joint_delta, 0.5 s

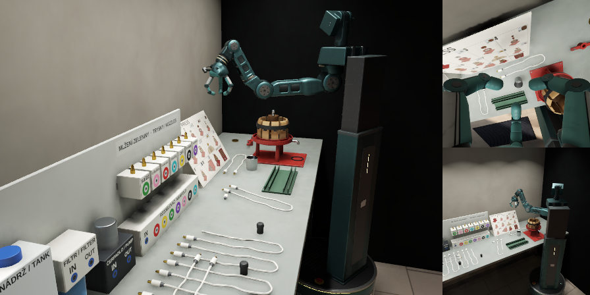R joints -54 79 72 14 -112 170, 392 472 362, 0 0 -100, -28 -96 1, 48, tips 0 -33 136, 28 16 136, -28 16 136. Torso joints 631. Base. Camera -1011 1649 637, 73 -62 -29, -65 -76 -1

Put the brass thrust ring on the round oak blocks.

R650421535574497462501t500500500i501500500m500500500 B500500500
